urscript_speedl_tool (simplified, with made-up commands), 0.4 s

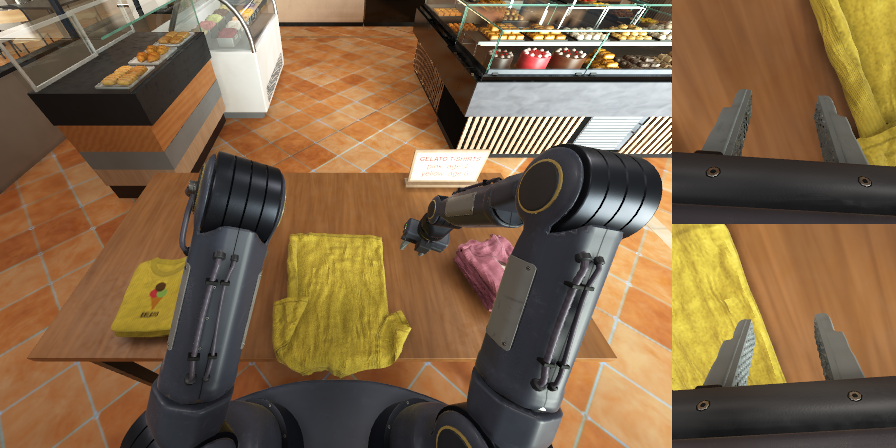R 225 653 475, -11 96 25, 94 18 -28, 45. L -235 652 471, 12 96 26, 92 0 -39, 48. Base. Head 0 49. Camera 1593, 0 75 66, 100 0 0

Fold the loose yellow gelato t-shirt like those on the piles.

right: speedl(in_tool([0.108, -0.109, 0.125, -0.03, 0.22, -0.39]), a=5)
right: rq_move(150)
left: speedl(in_tool([0.165, 0.017, 0.131, 0.13, 0.15, -0.49]), a=5)
left: rq_move(144)
set_base([0.000, 0.000, 0.000])
set_head([0.00, 0.00])
